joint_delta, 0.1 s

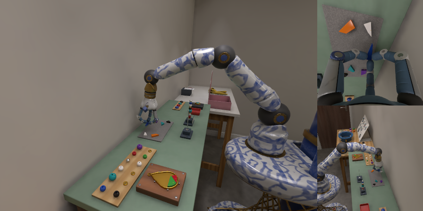R joints -4 40 -5 74 3 61 24, 637 9 50, 9 -1 -100, 90 -42 9, 12, tips 0 -15 133, 11 7 133, -11 7 132. Torso joints 504. Base. Camera 397 710 405, 24 -92 -32, -97 -25 1

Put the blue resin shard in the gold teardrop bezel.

R484413533636474344404488t500503498i499497498m502499499 B500500500
